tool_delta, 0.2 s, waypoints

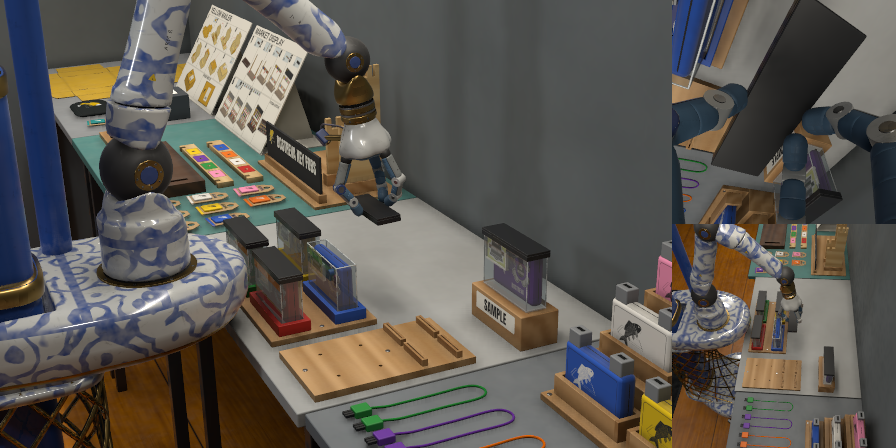R 47 590 1667, 17 99 2, 92 -16 37, 34, tips 0 -35 146, 11 17 142, -12 16 142. Base. Camera 780, -1 35 94, 100 4 0

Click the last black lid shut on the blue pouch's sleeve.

R509446514500499499485t500522493i493486494m507486494 B500500500
